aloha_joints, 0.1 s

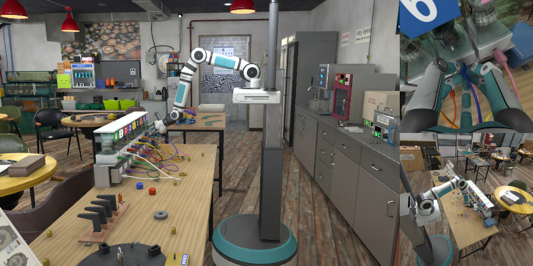R joints -12 66 99 -152 41 -29, 735 65 967, 80 -14 -58, -60 -24 -76, 15, tips 0 -24 147, 12 -4 143, 7 8 142, -7 9 142, -12 -5 143. Torso joints 919. Base. Camera 137 2084 1418, 12 -97 -21, -99 -12 -1
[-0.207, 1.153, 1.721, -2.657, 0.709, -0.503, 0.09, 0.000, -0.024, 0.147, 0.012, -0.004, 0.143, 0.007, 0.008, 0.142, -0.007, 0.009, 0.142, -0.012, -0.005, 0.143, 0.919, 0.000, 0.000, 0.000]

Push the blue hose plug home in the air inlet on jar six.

[-0.208, 1.150, 1.727, -2.659, 0.715, -0.499, 0.00, 0.000, -0.024, 0.147, -0.003, 0.001, 0.133, -0.003, -0.004, 0.132, 0.003, -0.003, 0.132, 0.004, 0.002, 0.132, 0.919, 0.000, 0.000, 0.000]
